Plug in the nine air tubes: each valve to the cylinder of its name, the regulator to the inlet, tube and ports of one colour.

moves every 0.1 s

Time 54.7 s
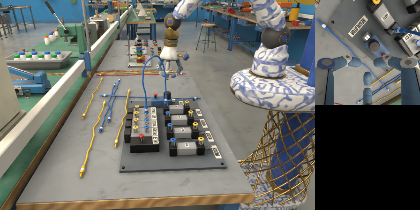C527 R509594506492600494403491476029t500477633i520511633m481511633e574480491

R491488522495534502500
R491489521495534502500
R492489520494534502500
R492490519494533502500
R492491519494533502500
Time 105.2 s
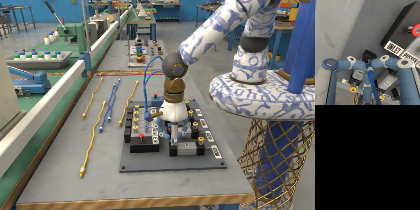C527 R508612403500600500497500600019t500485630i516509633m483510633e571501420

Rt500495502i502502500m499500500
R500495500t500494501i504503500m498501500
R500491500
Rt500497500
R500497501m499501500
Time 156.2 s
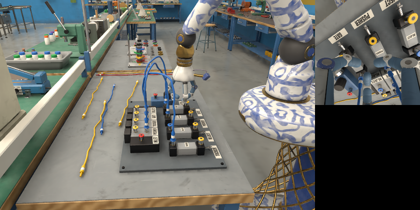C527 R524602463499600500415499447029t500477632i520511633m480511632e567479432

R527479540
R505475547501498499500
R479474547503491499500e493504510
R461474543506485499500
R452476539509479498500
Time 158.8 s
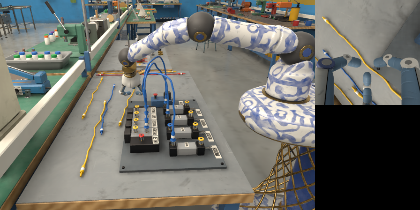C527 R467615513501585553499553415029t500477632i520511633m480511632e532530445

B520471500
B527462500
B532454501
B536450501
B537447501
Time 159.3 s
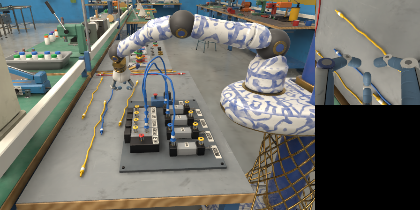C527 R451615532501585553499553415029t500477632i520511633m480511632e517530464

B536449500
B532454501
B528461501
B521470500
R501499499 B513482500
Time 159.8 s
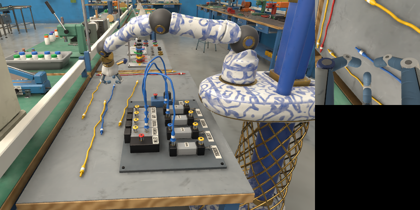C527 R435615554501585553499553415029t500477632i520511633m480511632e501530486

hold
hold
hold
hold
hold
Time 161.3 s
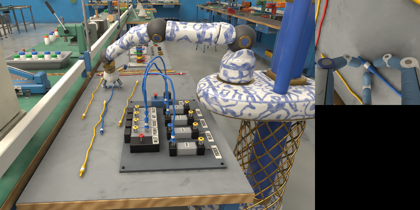C527 R433628565498585553503553415028t500477632i520509632m480509631e498540496

Ri500502501m500502501
Rt500505500i496500501m504500501
hold
Rt500505500i496500501
Rt500504500i496500501m504500501
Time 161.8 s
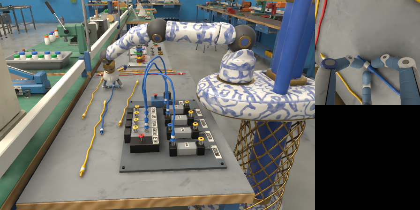C527 R433628565498585553503553415020t500482632i517507632m483507632e498540496

Rt500504500i495500501m504500501
Ri495500501m504500501
Rt500498500i495499500m505499500
Ri495498500m505499500
Ri500501500m505499500
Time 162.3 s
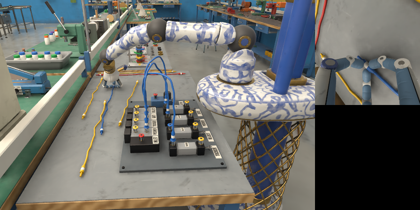C527 R433628565498585553503553415013t500483632i512505633m488505632e498540496

Rt500501500i498501499m502501499
Rt500504498i495500497m504500497
Rt500505498i493499496m505499496
R501501501t500503499i495499498m504500498
R501497501i495499497m505499497
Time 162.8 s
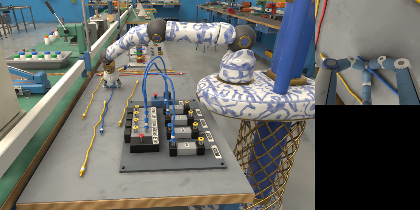C527 R433628565498585553503553415010t500486630i511505632m488505632e498540496

R500492501i494498496m506499496
R500487500t500501500i493498495m507498495
R500484500i492497495m508498495
R500482500t500502500
R500484500
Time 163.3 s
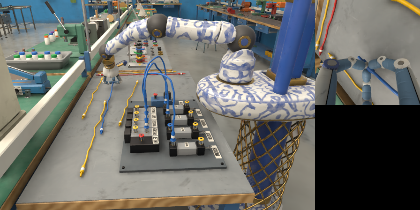C527 R433621565498585553503553415009t500487630i511505632m488505632e499535495

Rt500501500i492498494
R500498500i491498494m509498495
hold
hold
Rm508499495
hold
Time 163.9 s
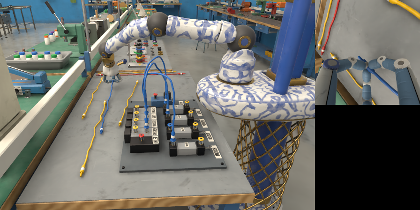C527 R433620565498585553503553415009t500487630i511505632m488505632e499534495

Rt500500501
Ri491499494
hold
hold
Rm509499495
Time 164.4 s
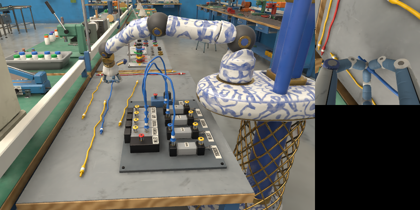C527 R433620565498585553503553415009t500487631i511505632m488505632e499534495

hold
hold
hold
hold
Rt500499501
R500499500m509499494
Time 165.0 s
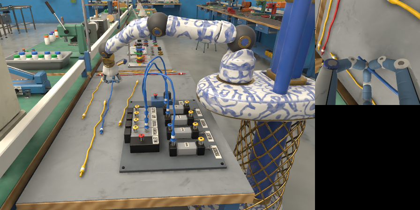C527 R433620565498585553503553415010t500487631i511505632m488506632e499534495

R500492500i490499493
R501483499
R505475494499500499500
R509472486496500498500
R516474475490500493500
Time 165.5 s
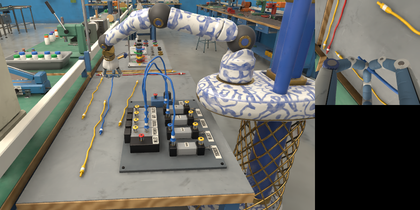C527 R436609561500587550504550413010t500486631i511506632m488506632e501525493

R523479465482499488500
R526486461476499485500e508482514
R527490460471499484500e506492521
R525494462469499486500e504500527
R524494464467498488500e504504530
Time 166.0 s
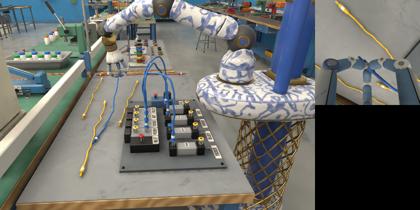C527 R449604540520598507513505401010t500486631i511506632m488506632e505516499

R524494466466499490500
R524494466466500493500
R525495465466501496500
R526495463465502498500
R529495459465503501500
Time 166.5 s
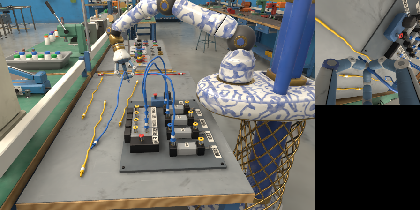C527 R461601519527584452512448416010t500486631i511506632m488506632e509515513

R531494456467505504500
R534493451473506505500
R535493448480506504500e518470502
R532494447488504502500
R528495447m510499494
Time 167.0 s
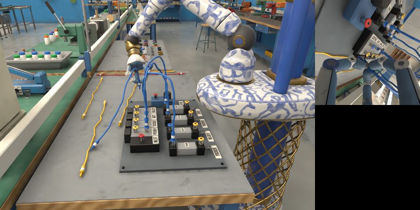C527 R477597492516563424512422438010t500486631i511506632m488506632e518501517

R522498450
R516500455
R511503462
R508505468
R506506476
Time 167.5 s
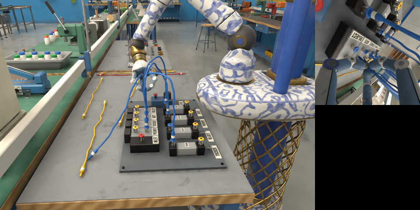C527 R484598471516563424511422438010t500486631i511506632m488506632e521494509

R505506482
R503504490
Ri490497493
R500500499
hold
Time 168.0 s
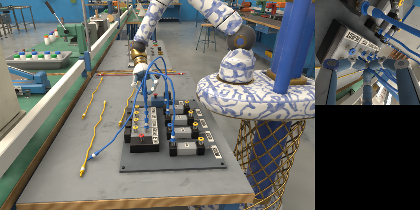C527 R485600468516563424511422438010t500486631i511506632m488506632e520494508

hold
hold
hold
hold
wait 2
R499506502
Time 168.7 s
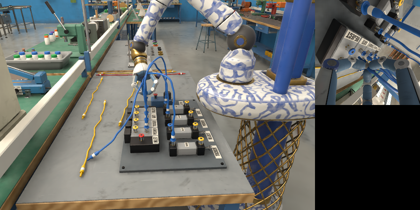C527 R485600467516563424511422438010t500486631i511506632m488506632e520494508

R499512503499500499500
R499512503e492510500
R500509500e495507498
R499506497
R498505496
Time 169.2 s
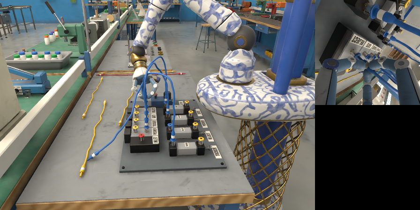C527 R484605468517562423511421439010t500486631i511506632m488506632e517499508

R499504498
R500503500
hold
R500501500
hold
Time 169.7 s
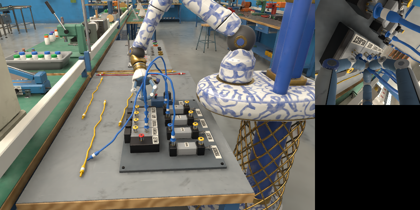C527 R484606467517562423511421439010t500486631i511506632m488506632e517499508

hold
R500500500508500502500
R500500500516500504500
R501500499520499505500t500503498i493496495m507496495
R501500500521499505500
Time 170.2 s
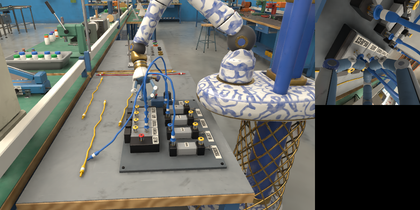C527 R484606467514575436514434426010t500487631i511506632m488506632e520492501

R500500500521500505500
R500500500521500505500
R500500500521500505500
R501500500521499505500
R501500499521499505500
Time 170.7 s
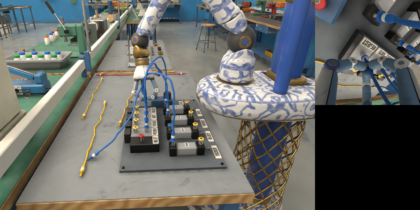C527 R484607468507594467518467408008t500489629i512504632m488505631e528483485

R500501499521500505500
R500501500521500505500
R500501500519499505500
R500500500513499503500
hold
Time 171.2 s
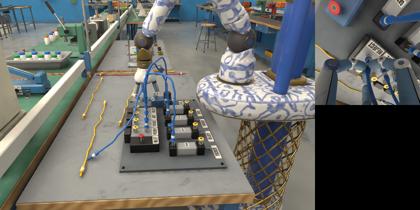C527 R484607469500600499520499402008t500488630i511504631m488504631e534480468

R500501501
hold
Rm507498496
hold
hold
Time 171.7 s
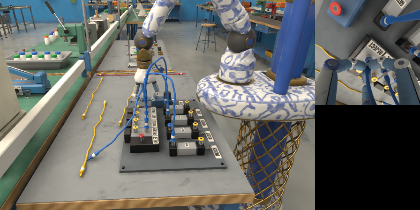C527 R484607469500600500520500402008t500488630i511505631m488504631e534480467

hold
Ri493497496
Rt500502498i491496494m509497494
R501500498t500505497i488494492m512495492
R501500497
Ri488495491
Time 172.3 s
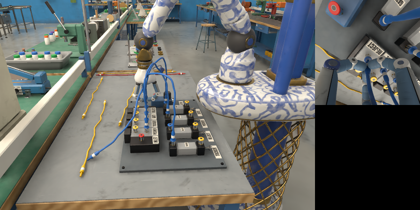C527 R484607468500600500520500402007t500489629i511503631m488504631e534480467

R500501499m512495492
R500502500i487496491
R500504500
R500505500
R500506500
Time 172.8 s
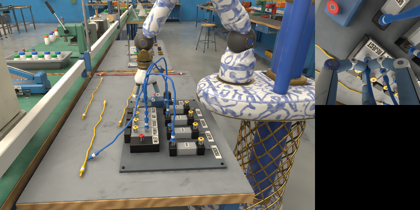C527 R484607468500600500520500402007t500489629i511503631m488504631e534481467

hold
hold
hold
hold
Rt500506496i485495490m515494490
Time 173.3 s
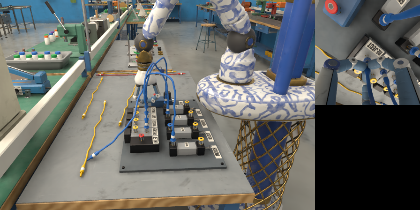C527 R484608468500600500520500402007t500489629i511503631m488504631e533481467

Rt500512491i479491481m521490481
R500502500i478490480m522489480
R500504500t500513490i477490479m523489479
R500505501
R500507501
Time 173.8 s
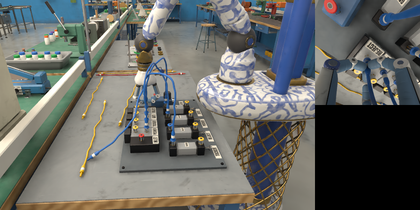C527 R484609468500600500520500402007t500489629i511503631m488504631e533481467

R500508501
R500510501
R500512501
R500513501
hold
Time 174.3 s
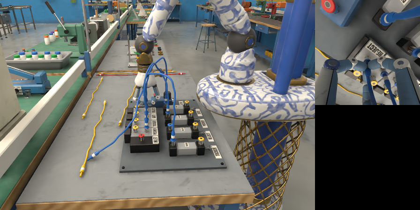C527 R484611468500600500520500402007t500489628i511504631m489505630e531482467

hold
R500503500
R500500500t500509494i482491486m518491486
Rt500503498i493497496m507497496
Rt500499500i500500499m500500499
Ri501501500m499501500
Rt500498500i502501500m498501500
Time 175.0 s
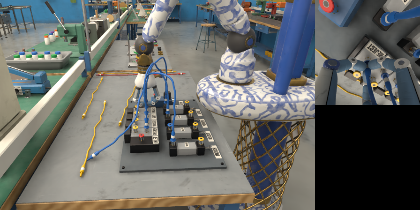C527 R484612468500600500520500402009t500488629i512505631m488506631e531483467

Rt500497500i502501500m498501500
Rt500497500i502502500m498501500
hold
R500499500t500497502i503503501m498502501e501500496
R500495500t500493502i506504501m495504501
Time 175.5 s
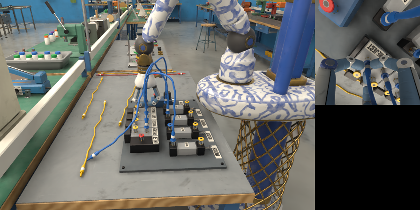C527 R484611468500600500520500402017t500484630i515507632m485507631e531483466

R500492500t500493502i505504501
R501493500t500495502m496503501
hold
Ri501501500
hold
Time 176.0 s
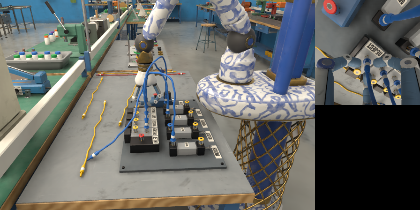C527 R484609468500600500520500402028t500477633i519511632m481511632e533481466

hold
R498496509
R495492518
R489486525
R482482526500502500500
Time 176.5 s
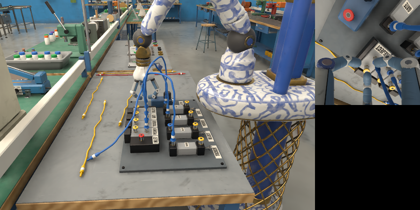C527 R481605475500600500520500402029t500477633i520511632m481511632e533480469

R472478519499512501500
R465476509498523503500
R463478500497530503500
R467481495497532503500
R469483493497533503500
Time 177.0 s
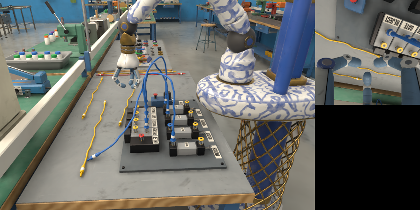C527 R464594478495600497475496403029t500477633i520511632m481511632e531482470

R472485492496533503500e495507488
R474486492495533502500
R475487493494533502500
R476488493494533502500
R477489491494533502500
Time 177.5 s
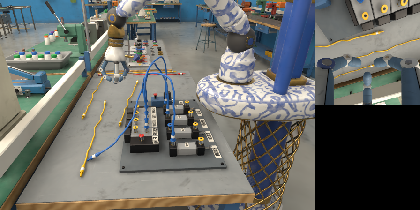C527 R450587474489599492425486435029t500477633i520511632m481511632e528485466

R478491489494533501500
R479493487493533501500
R481496486492533501500
R482498484492533501500e495510487
R484501482491533500500
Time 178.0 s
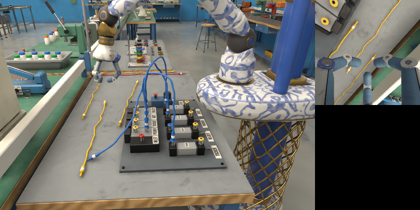C527 R440584467482598488402481491029t500477633i520511632m481511632e525490461

R486503480491533500500
R489505480491533499500
R492508480490532499500
R493509479490532499500
R495510480489532498500
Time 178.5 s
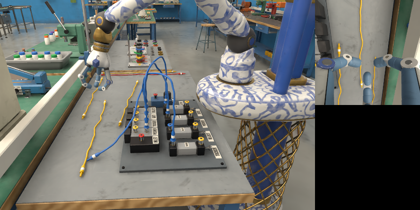C527 R434588456476596483414487550029t500477633i520511632m481511632e523495454

R496511479489532498500
R497512479488532498500e502508485
R497512479488531497500
R497511479488531497500
R497512479488531497500
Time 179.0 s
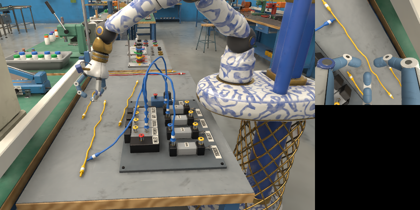C527 R432594445470593479455506589029t500477633i520511632m481511632e523499447

R497512478487531496500
R497513478486531496500
R497513477486530496500
R497513476486530495500
R496514475486530495500e501514486
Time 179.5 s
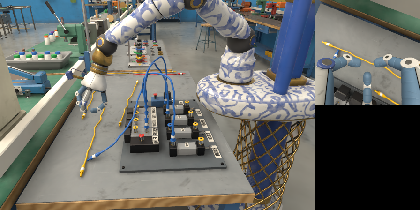C527 R430601432464590474509531595029t500477633i520511632m481511632e523504441

R496515474485530495500e501514486
R496515473485529495500e500515487
R496516471484529494500
R495518468484528494500
R495517470486525495500
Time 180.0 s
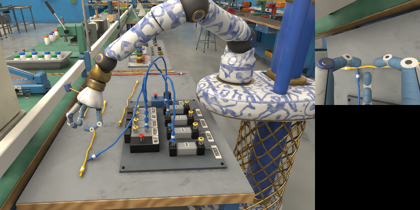C527 R427609417459586469557550565029t500477633i520511632m481511632e523513435

R496516473489520495500
R497512478493512497500
R498509483496506499500
R499505491
hold
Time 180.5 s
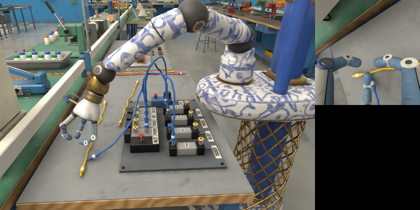C527 R426614408457585468568553551029t500477633i520511632m481511632e523520431

hold
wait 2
B499500500
B490500500
B475500500
B460501501
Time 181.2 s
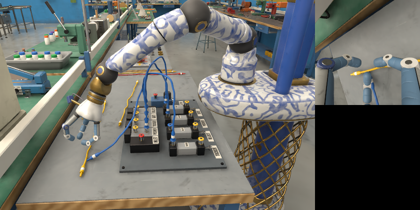C527 R430615408458585468568553551029t500477633i520511632m481511632e527520431

B453501501
B455500501
B467500500
B484500500
hold
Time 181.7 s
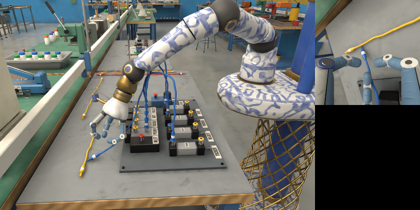C527 R450614409457584468567554551029t500477633i520511632m481511632e546520432

hold
hold
hold
hold
hold
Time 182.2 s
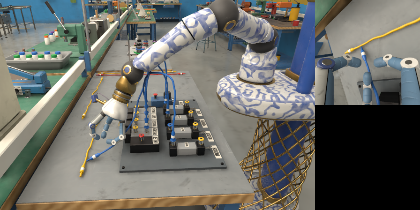C527 R449614409457585468568553551029t500477633i520511632m481511632e545520432

hold
R500500499505491503500
R499500498510481507500
R498500498512477509500
R498499498512476509500
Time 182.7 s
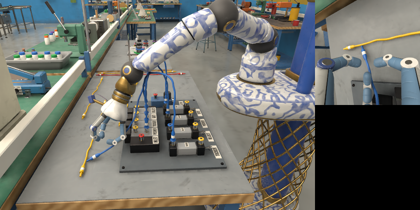C527 R448615408457585469551551569029t500477633i520511632m481511632e545520432

R499499498512477508500
R499500498512477508500
R499500498512477508500
R499500498512476508500e500502499
R499500498511477508500
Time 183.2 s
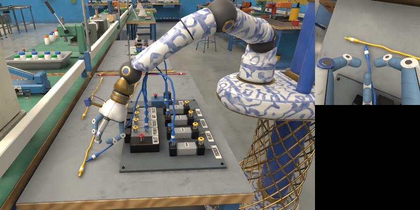C527 R448615407458586470509537592029t500477633i520511632m481511632e545520432

R500500498511477508500
R499500499512477508500
R499499499512476508500
R499500499512476508500
R499499499512477508500
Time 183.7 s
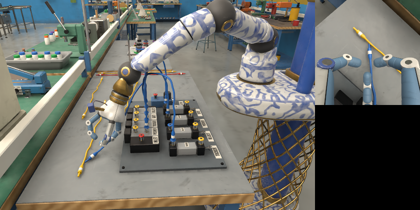C527 R447615406458586471465515593029t500477633i520511632m481511632e544520433

R499500499512477508500
R500500498512477508500
R500500499512477508500e499501500
R500500499512477508500
R499500499512476508500
